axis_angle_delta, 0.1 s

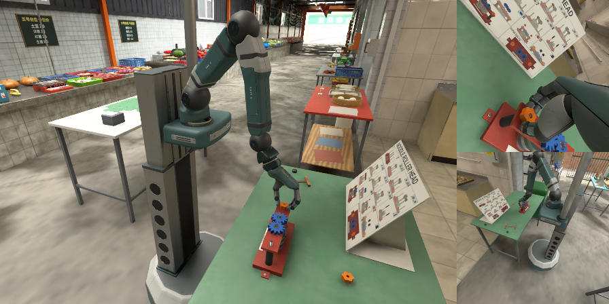R 481 -136 107, -2 -17 -98, 100 -9 0, 23, tips 13 28 124, 23 66 124, 7 66 125. Base. Camera 590 -863 652, -37 82 -44, 91 41 1

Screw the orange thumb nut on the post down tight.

position: 0.0 -0.1 0.1; rotation: 0.57 -0.11 -0.82 8.6; gripper: 0.8; thumb: 0.6 3.1 -1.2; index: -0.2 -1.5 -0.5; middle: -0.1 -1.5 -0.6
base: 0.0 0.0 0.0
